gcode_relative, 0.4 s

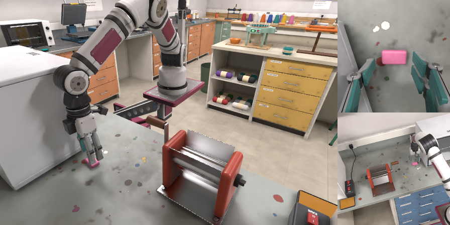R 358 -601 50, 0 0 -100, 99 -14 0, 63. Camera 848 -867 487, -49 72 -50, 82 57 1

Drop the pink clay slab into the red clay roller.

G91 G1 X-0.6 Y-0.3 Z-25.4
